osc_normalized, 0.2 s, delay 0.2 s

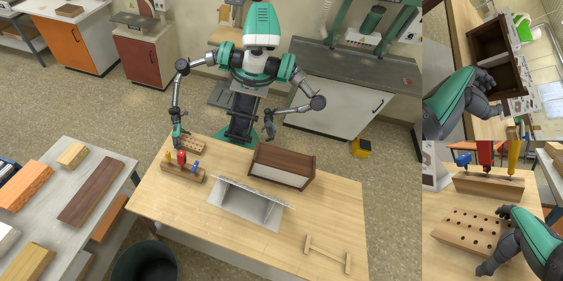R 576 -304 35, 4 58 -82, 100 -7 0, 96, tips 15 -23 117, 21 116 118, 4 117 119, -12 117 115, -28 113 96. L 405 195 121, 89 -43 17, -46 -85 27, 44, tips 15 -17 124, 21 -76 125, 4 -76 125, -12 -77 121, -27 -79 109. Base. Camera 1361 97 1209, -58 -16 -80, -31 95 3

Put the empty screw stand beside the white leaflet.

[0.000, 0.000, 0.000, 0.000, 0.000, 0.000, -1.00, 0.003, 0.041, 0.022, 0.000, -0.025, 0.019, 0.003, -0.038, 0.019, 0.000, -0.030, 0.018, 0.006, -0.079, 0.058, 0.000, 0.000, 0.000, 0.000, 0.000, 0.000, 0.09, 0.000, 0.000, 0.000, 0.000, 0.000, 0.000, 0.000, 0.000, 0.000, 0.000, 0.000, 0.000, 0.000, 0.000, 0.000, 0.000, 0.000, 0.000]
